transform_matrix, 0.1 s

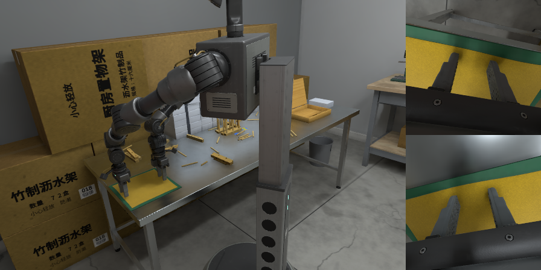R 476 8 781, 0 0 -100, -88 47 0, 42. L 576 198 780, 0 0 -100, 88 -47 0, 42. Base. Camera -321 1070 1549, 41 -82 -39, -90 -42 -7
right matrix: -0.467 -0.884 0.004 0.476 -0.884 0.467 0.002 0.008 -0.004 -0.003 -1.000 0.781; gripper: 0.042
left matrix: 0.468 0.884 -0.002 0.576 0.884 -0.468 -0.001 0.198 -0.001 -0.001 -1.000 0.780; gripper: 0.042
base: 0.000 0.000 0.000

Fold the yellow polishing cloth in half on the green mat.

right matrix: -0.468 -0.884 0.005 0.476 -0.884 0.468 0.002 0.009 -0.004 -0.003 -1.000 0.779
left matrix: 0.468 0.884 -0.001 0.576 0.884 -0.468 0.000 0.199 -0.001 -0.001 -1.000 0.779
